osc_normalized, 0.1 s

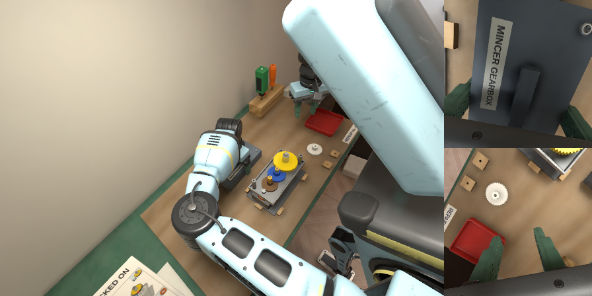R 410 -214 186, 0 0 -100, 65 76 0, 44. L 541 30 39, 0 -1 -100, 100 -1 0, 98. Base. Camera 210 320 706, 51 -37 -78, -74 -65 -17

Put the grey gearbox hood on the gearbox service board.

[0.000, 0.000, 0.000, 0.000, 0.000, 0.000, 0.20, -0.002, -0.001, -0.004, 0.000, 0.000, 0.000, -0.60, 0.000, 0.000, 0.000]
